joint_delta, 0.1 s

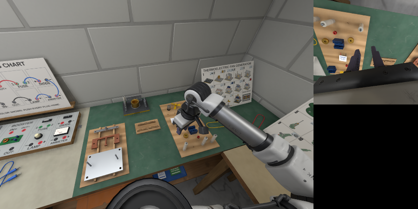R joints 100 89 -74 134 -80 97 8, 536 -174 141, 8 4 -100, -47 88 0, 30. Torso joints 662. Base. Camera 251 -13 592, 72 -11 -69, -15 -99 0

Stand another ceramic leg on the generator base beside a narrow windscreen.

R541520466508499496467500 T502
